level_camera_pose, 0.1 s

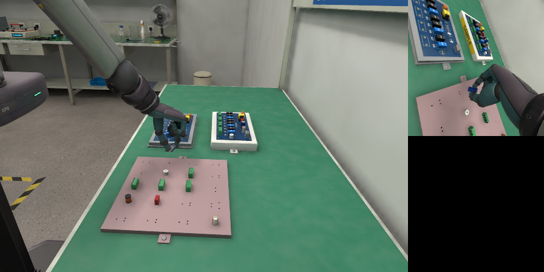R -83 362 664, 12 98 -14, 78 0 62, 4, tips 16 32 124, 16 59 126, 7 44 66, -10 41 59, -21 40 54. Base. Camera 422, 1 45 89, 100 -2 0
R479590416512598486578500562004t500500500i500500500m500500500r500500500l500500500 B500500500

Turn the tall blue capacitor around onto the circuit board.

R478591417528593476566499575000t500507498i501493498l501500500
